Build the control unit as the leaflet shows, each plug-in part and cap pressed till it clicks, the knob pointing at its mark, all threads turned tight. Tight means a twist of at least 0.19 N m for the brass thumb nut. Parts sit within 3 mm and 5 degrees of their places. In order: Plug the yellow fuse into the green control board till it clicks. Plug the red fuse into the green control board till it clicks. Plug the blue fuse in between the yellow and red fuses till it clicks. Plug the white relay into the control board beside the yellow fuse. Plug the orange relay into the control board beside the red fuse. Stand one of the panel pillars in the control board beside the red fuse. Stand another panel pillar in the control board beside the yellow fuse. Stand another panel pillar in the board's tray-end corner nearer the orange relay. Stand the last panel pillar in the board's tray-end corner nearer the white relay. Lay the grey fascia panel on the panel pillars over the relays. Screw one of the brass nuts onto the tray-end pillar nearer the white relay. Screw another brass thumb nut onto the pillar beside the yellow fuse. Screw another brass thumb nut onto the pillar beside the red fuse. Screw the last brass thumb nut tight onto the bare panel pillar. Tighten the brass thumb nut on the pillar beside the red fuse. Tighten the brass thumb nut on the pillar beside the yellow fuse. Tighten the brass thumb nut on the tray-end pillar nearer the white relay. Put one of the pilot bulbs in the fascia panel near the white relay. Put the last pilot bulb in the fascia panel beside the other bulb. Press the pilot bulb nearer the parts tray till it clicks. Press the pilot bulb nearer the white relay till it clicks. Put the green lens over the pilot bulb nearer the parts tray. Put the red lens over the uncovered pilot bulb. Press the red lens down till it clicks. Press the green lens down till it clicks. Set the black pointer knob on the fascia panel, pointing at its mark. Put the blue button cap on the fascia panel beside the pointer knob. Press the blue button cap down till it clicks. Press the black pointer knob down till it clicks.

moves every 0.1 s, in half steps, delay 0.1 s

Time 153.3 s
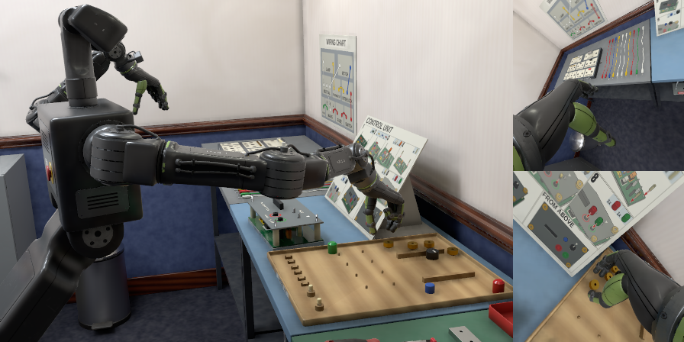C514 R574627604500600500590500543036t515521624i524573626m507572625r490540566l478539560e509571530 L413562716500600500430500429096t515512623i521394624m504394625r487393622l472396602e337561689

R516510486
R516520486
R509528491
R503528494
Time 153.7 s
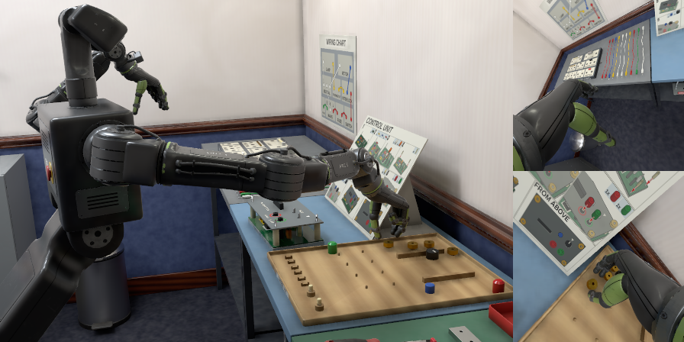C514 R577631602500600500591500542036t515521624i524573626m507572625r490540566l478539560e509573530 L413562716500600500430500429096t515512623i521394624m504394625r487393622l472396602e337561689

R501522496
R500512498
hold
R498498498
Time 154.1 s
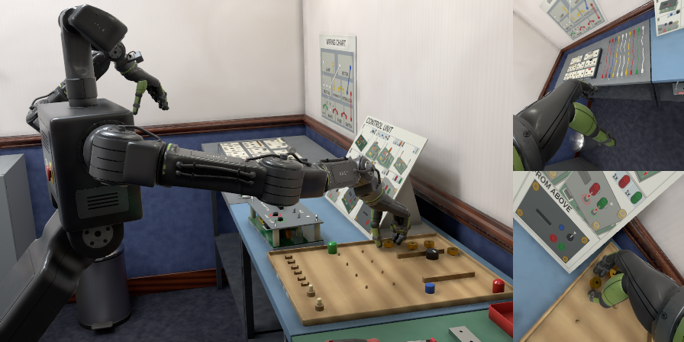C514 R578635602500600500590500543036t515521624i524573626m507572625r490540566l478539560e508575531 L413562716500600500430500429096t515512623i521394624m504394625r487393622l472396602e337561689

Rt500506500i500494500m500495500
hold
Ri500494500m500495500
Rt500504500i500494500m500495500
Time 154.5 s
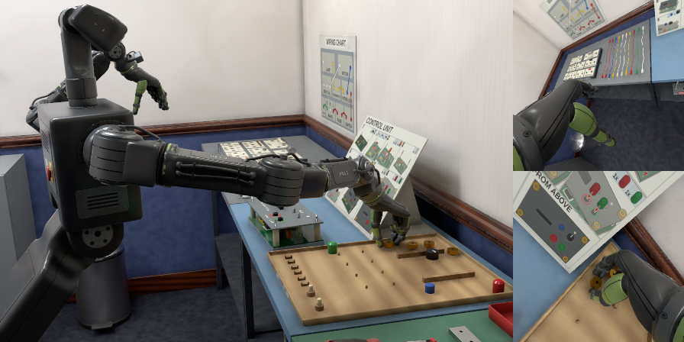C514 R577635602500600500591500543027t515526624i524567626m507568625r490540566l478539560e508575531 L413562716500600500430500429096t515512623i521394624m504394625r487393622l472396602e337561689

Rt500504500i500494500m500495500
Rt500504500i500494500m500495500
Rt500500499i500498500m500499500
Rt501507498i499497498m499497498r500500499l500500499
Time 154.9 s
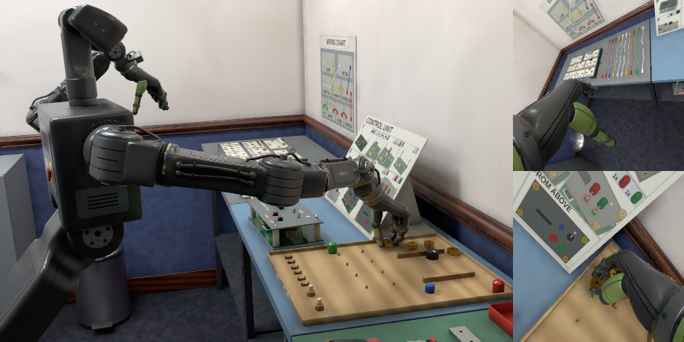C514 R577635602500600500591500542020t515528625i524562626m507564626r490540566l478539560e508575531 L413562716500600500430500429096t515512623i521394624m504394625r487393622l472396602e337561689

Rt501514496i498494497m499495497r500500497l501500497
Rt502518495i498492497m499492497
Rr500500497l501501497
Rt501513496i499493498m500494498r500500497l501501497
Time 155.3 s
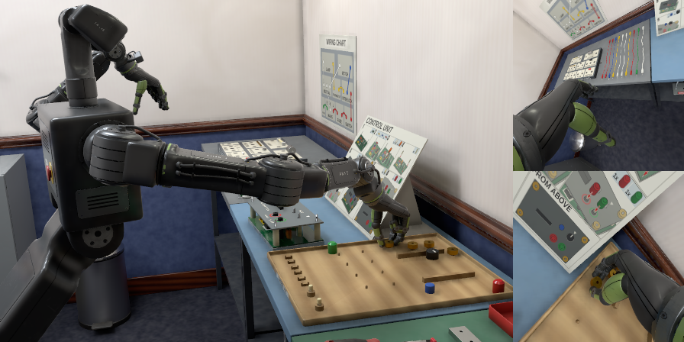C514 R577635601500600500591500542018t515530624i523562625m506563625r490540563l479539557e508575531 L413562716500600500430500429096t515512623i521394624m504394625r487393622l472396602e337561689

Rt501510497i499494498m500495498
Rr500500497l500500498
Rr500500497l500500498
R500496498l500500498
R500484498
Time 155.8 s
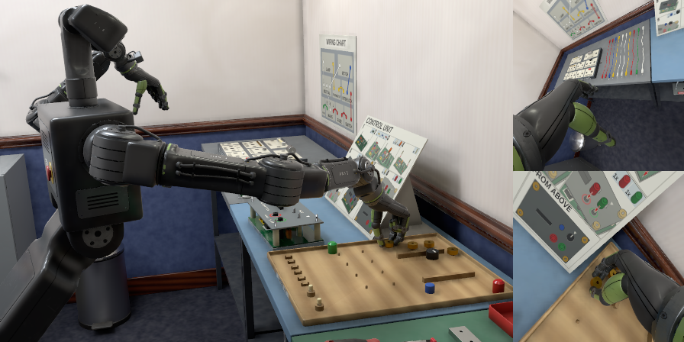C514 R577635602500600500591500542018t515529624i523562625m506563625r490540560l479540554e508575531 L413562716500600500430500429096t515512623i521394624m504394625r487393622l472396602e337561689

R500468498r500501498l500501498
R499446496
R497432493
R496422483t500511497r499501499l500501499e508458477
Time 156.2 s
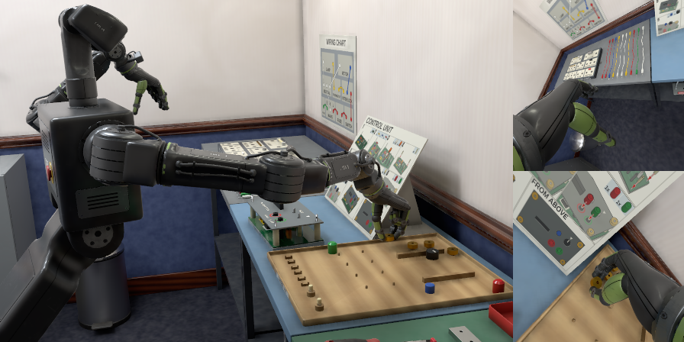C514 R578629601500600500591500542018t515529624i523562625m506563625r490541557l478541552e509573530 L413562716500600500430500429096t515512623i521394624m504394625r487393622l472396602e337561689

R495422469
R487430450t500512497r500502499
R482442431t501511497i500495499
R481462412t502512497
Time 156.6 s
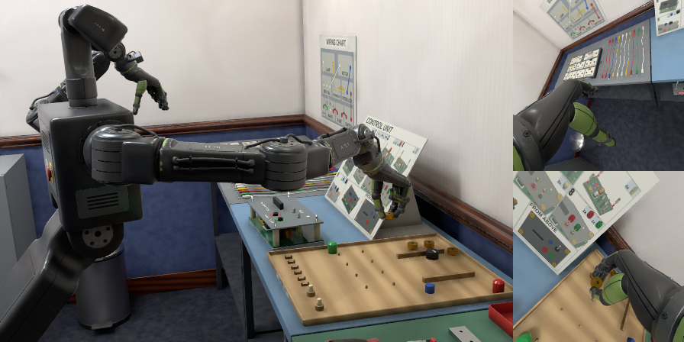C514 R576613595500600500590500543018t514529624i523562625m506563625r490542556l478542551e510565521 L413562716500600500430499429096t515512623i521394624m504394625r487393622l472396602e337561689

R477478401500498502500t502513496i499494498m500494497
R471492400500492502500t502515496i498493498m500493497
R465498410502484502500t502516496i498492498m500492497
R463500436502474502500t502513497i499494498m500494498e471498427
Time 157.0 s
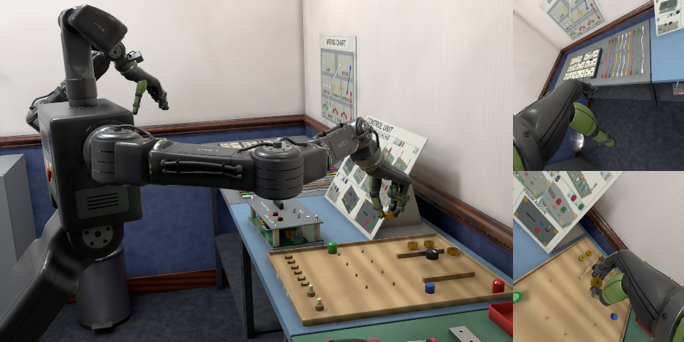C514 R571608576500600500589500545018t514530624i524562625m506563625r490543556l478542551e506563501 L413562716500600500430500429096t515512623i521394624m504394625r487393622l472396602e337561689

R463496462500466502500t501511497e476496448
R464498482500462500500t501510497i499495498e483498465
R464500495502462500500m500494498e486504474
R467498501502462502500e492500485
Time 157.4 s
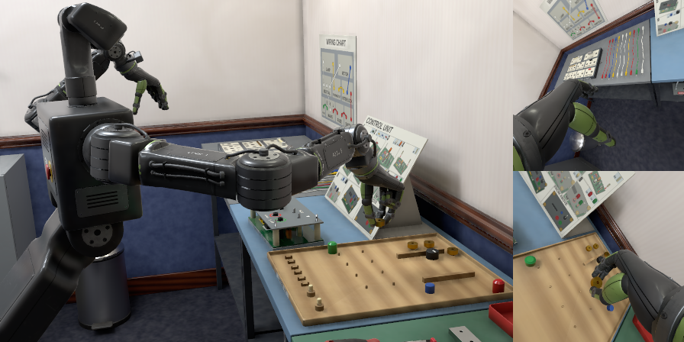C514 R563608566500600500577500564018t514529624i524561625m506564625r490543556l478542551e500563488 L413562716500600500430500429096t515512623i521394624m504394625r487393622l472396602e337561689

R469498507502460502500
R470498510502460500500
R470496514502460500500
R469498518500462500500
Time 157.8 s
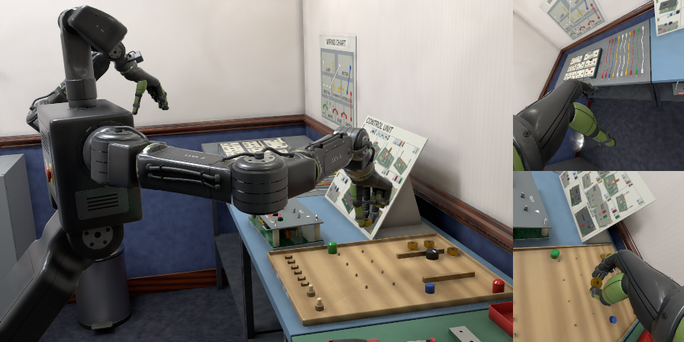C514 R557608568500600501555499583018t514529624i523561625m506564625r490543556l478542551e499564486 L413562716500600500430500429096t515512623i521394624m504394625r487393622l472396602e337562690

R471498520500462500500
R473500520502460500500
R473498520502460500500
R471498520502462500500
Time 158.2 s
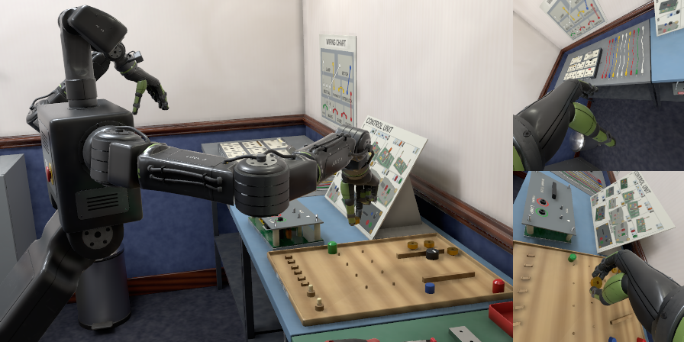C514 R550608572500600501529499596018t514529624i523561625m506564625r490543556l478542551e500565488 L413562716500600500430500429096t515512623i521394624m504394625r487393622l472396602e337562690

R471498520500462500500
R471498520500460500500
R473498520502460500500
R473498518502462500500
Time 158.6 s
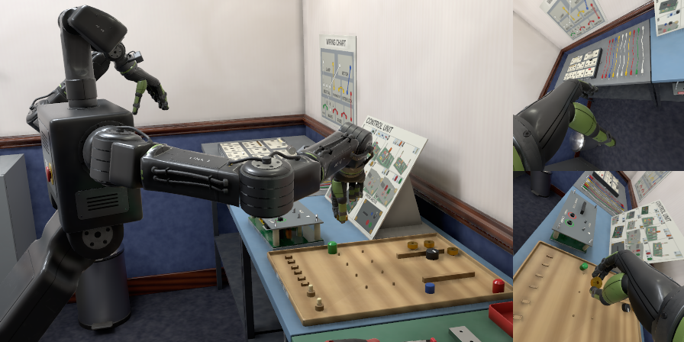C514 R544608577500600502500498600018t514529624i523561625m506564625r490543556l478542551e502567492 L413562716500600500430500429096t515512623i521394624m504394625r487393622l472396602e337562690

R473498518500462500500e510496526
R471498520500462498500
R473496520502462498500
R471498520502462500500
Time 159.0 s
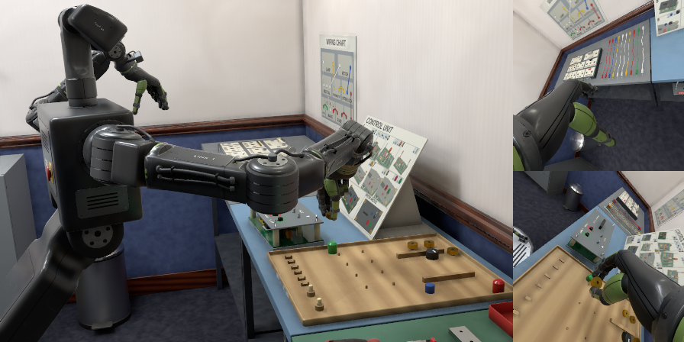C514 R538608581501600502471498596018t514529624i523561625m506564625r490543556l478542551e504567498 L413562716500600500430500429096t515512623i521394624m504394625r487393622l472396602e337561689

R471498520500460500500
R471498520500460500500
R473498520502462498500
R473498518502462498500
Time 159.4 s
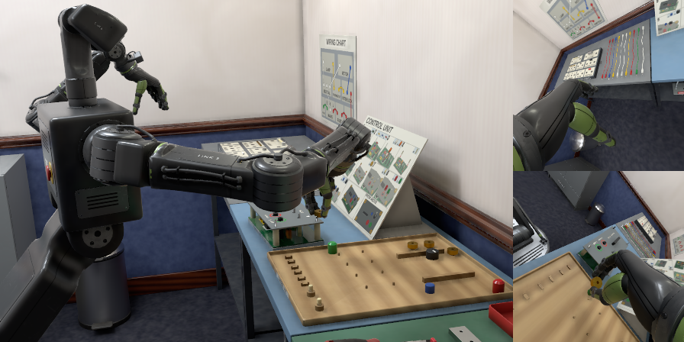C514 R532608586500600503444498583018t514529624i523561625m506564625r490543556l478542551e507568505 L413562716500600500430500429096t515512623i521394624m504394625r487393622l472396602e337561689

R471498518500462500500
R471496520500462500500
R473498520500462498500e508492542
R473498518500462498500
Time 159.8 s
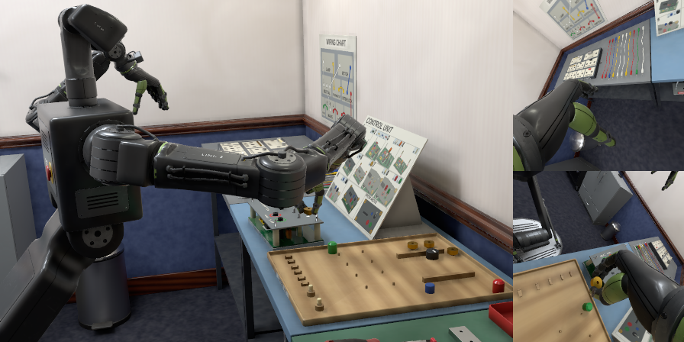C514 R526608591500600503423498564018t514529624i523561625m506564625r490543556l478542551e508569514 L413562716500600500430500429096t515512623i521394624m504394625r487393622l472396602e337561689

R471498518500460498500
R471496520502460500500
R473498518502462500500
R473498518500462498500
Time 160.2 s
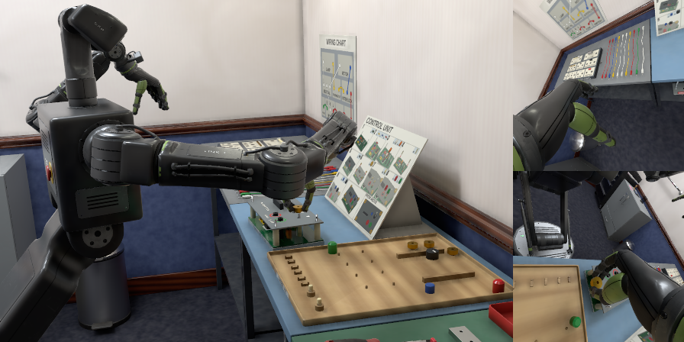C514 R520608595501600504408499539018t514529624i523561625m506564625r490543556l478542551e509568523 L413562716500600500430500429096t515512623i521394624m504394625r487393622l472396602e337561689

R471498518500462498500
R471496520500462498500t502511497
R471498520500462498500
R471500520500462498500e496490542
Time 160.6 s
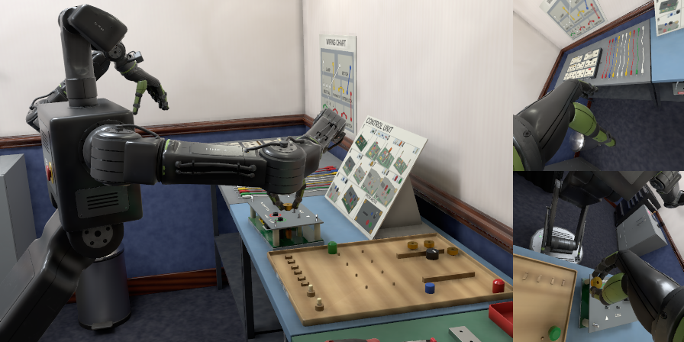C514 R514608600501600505401500511018t514529624i523561625m506564625r490543556l478542551e509568532 L413562716500600500430500429096t515512623i521394624m504394625r487393622l472396602e337561689

R473504518500462498500e496480540
R475514516500464498500e495482536
R476526514500468498500e493500533
R485530508502480500500e495510521
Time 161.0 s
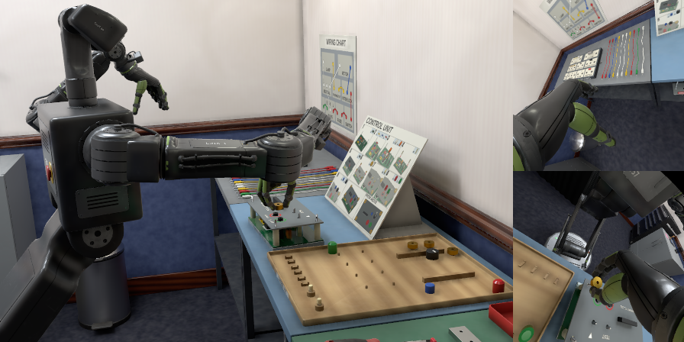C514 R508610605502600505402502483018t515529624i523562625m506564625r490543556l478542551e508565541 L413562716500600500430500429096t515512623i521394624m504394625r487393622l472396602e337561689

R493530503
R498516498500498500500
R498504498
hold
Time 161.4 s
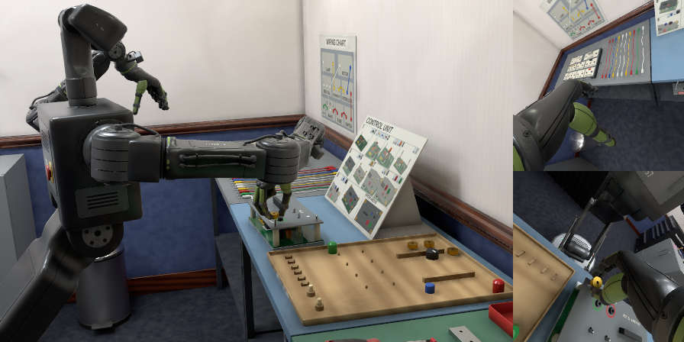C514 R506616606501600505404502473018t515529624i523562625m506563625r490543556l478542551e508568543 L413562716500600500430500429096t515512623i521394624m504394625r487393622l472396602e337561689

hold
R503498496500500502500
R507498495499500504500
R505498497499500504500
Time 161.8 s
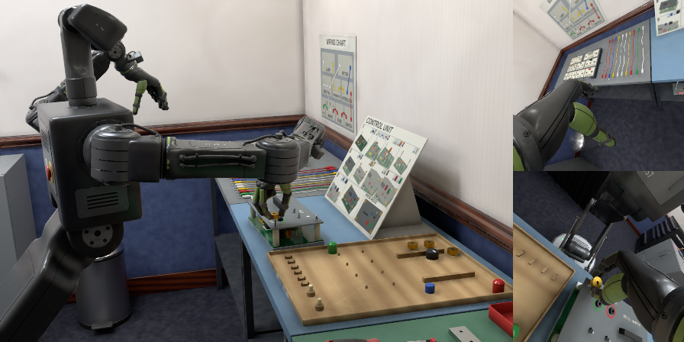C514 R506616606501600505404502473018t515529624i523562625m506564625r490543556l478542551e507568544 L413562716500600500430500429096t515512623i521394624m504394625r487393622l472396602e337561689

R500500498
R498504498
R498510498
R499512496
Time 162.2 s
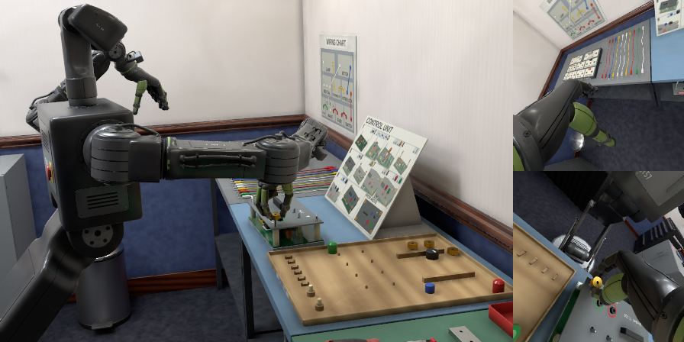C514 R507616606499600505404500473018t515529624i523562625m506563625r490543556l478542551e507568544 L413562716500600500430500429096t515512623i521394624m504394625r487393622l472396602e337561689

R501512496
R500512498
R498512498
R498508498
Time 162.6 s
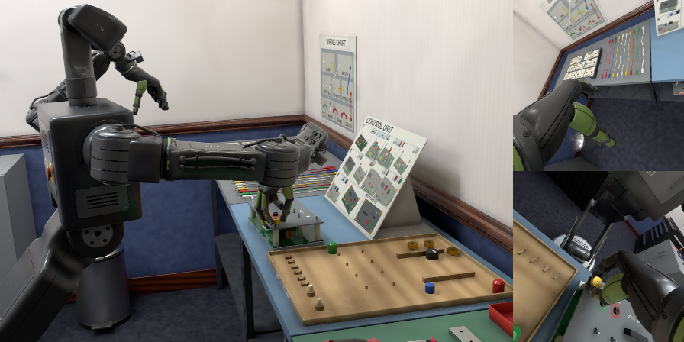C514 R507619606499600505404500473018t515529624i523562625m506563625r490543556l478542551e507570544 L413562716500600500430500429096t515512623i521394624m504394625r487393622l472396602e337561689

hold
Rt502512497i500495499
Rt502514496m500493497
R500500498500504500500t502516495i499493498m500492496
R498500498500528500500
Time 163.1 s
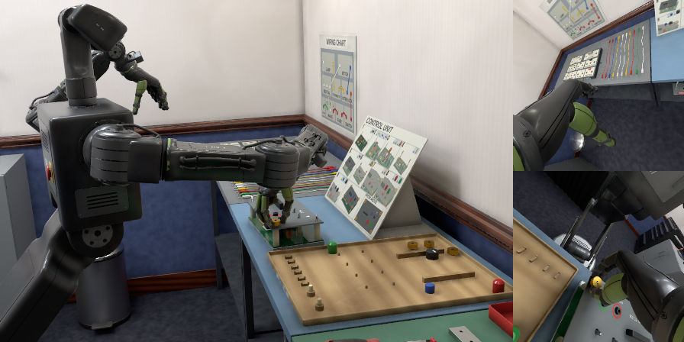C514 R507620606499600505404500473018t515530624i524561625m506563625r490543556l478542551e507570544 L413562716500600500430500429096t515512623i521394624m504394625r487393622l472396602e337561689

R498500498500556502500t502516496i498492498m500491497
R498502498499582504500e509512427
R498502498499600504500
R500502498499610504500
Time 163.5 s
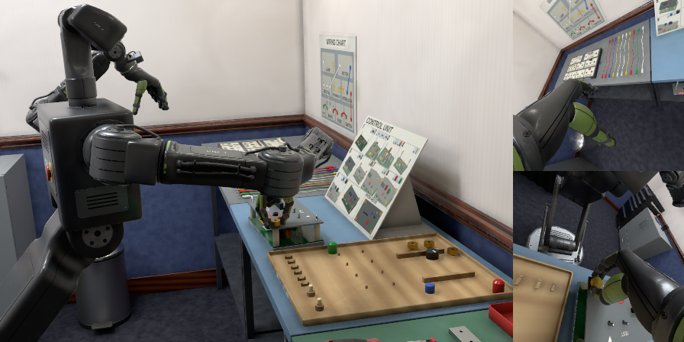C514 R507620606499600504402498520017t514530624i524561625m507564625r490543556l478542551e508572535 L413562716500600500430500429096t515512623i521394624m504394625r487393622l472396602e337561689

R500504498499610504500e497502398
R500504498499608504500
R502504498497604504500
R503504496499594504500
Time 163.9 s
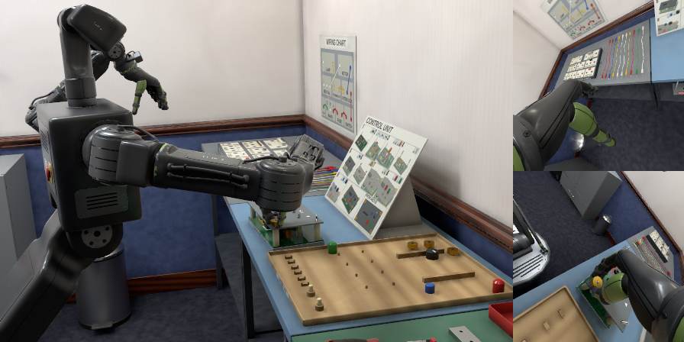C514 R507620606499600504446496584017t514531624i524561626m507564625r490543556l478542551e508572514 L412562716500600500430500429096t515512623i521394624m504394625r487393622l472396602e337561689

R505504497500584502500
R505506497498580502500
R505506495498578502500
R505504495498578502500
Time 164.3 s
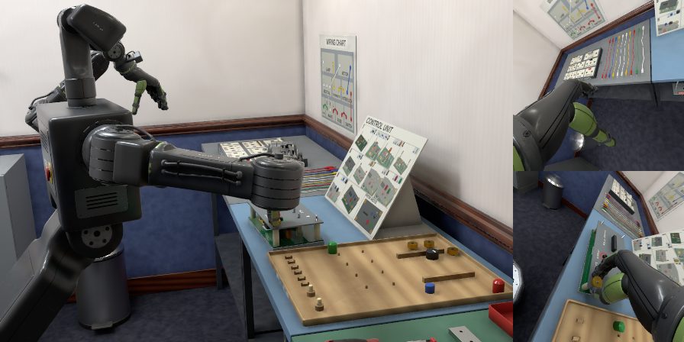C514 R506620606498600504504496600017t515531624i524562626m507564625r490543556l478542551e506569505 L412562716500600500430500429096t515512623i521394624m504394625r487393622l472396602e337561689

R505504495498580502500
R505504495498588502500
R505504493498598502500
R505504493498606502500
